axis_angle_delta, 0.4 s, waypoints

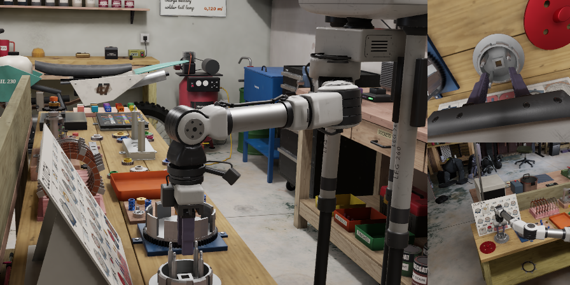R 806 332 83, 0 0 -100, 24 97 0, 41. Base. Camera 1227 1309 511, -43 -88 -22, -90 43 2

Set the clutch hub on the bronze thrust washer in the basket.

position: -0.1 0.1 -6.5; rotation: -1.00 -0.06 0.07 0.4
base: 0.0 0.0 0.0
